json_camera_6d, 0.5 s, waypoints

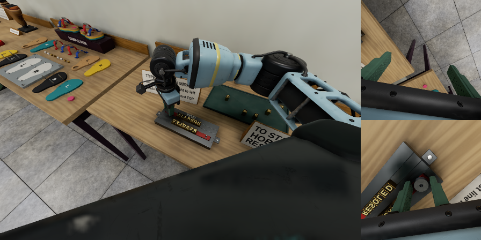R -49 -46 512, -1 56 83, -49 -72 48, 35. L -363 -41 181, 0 56 83, -95 25 -17, 110. Base. Head -17 56. Camera 440, 0 -56 -83
{"right": {"position": [-0.049, -0.046, 0.512], "rotation": [-0.870, 0.406, -0.281, -0.493, -0.724, 0.482], "gripper": 0.035}, "left": {"position": [-0.363, -0.041, 0.181], "rotation": [0.299, 0.789, -0.537, -0.954, 0.247, -0.169], "gripper": 0.110}, "base": [0.000, 0.000, 0.000], "head": [-0.303, 0.977]}

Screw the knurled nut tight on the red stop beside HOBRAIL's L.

{"right": {"position": [-0.049, -0.046, 0.512], "rotation": [0.053, 0.828, -0.559, -0.999, 0.038, -0.039], "gripper": 0.035}, "left": {"position": [-0.363, -0.041, 0.181], "rotation": [0.299, 0.789, -0.537, -0.954, 0.247, -0.169], "gripper": 0.110}, "base": [0.000, 0.000, 0.000], "head": [-0.304, 0.976]}
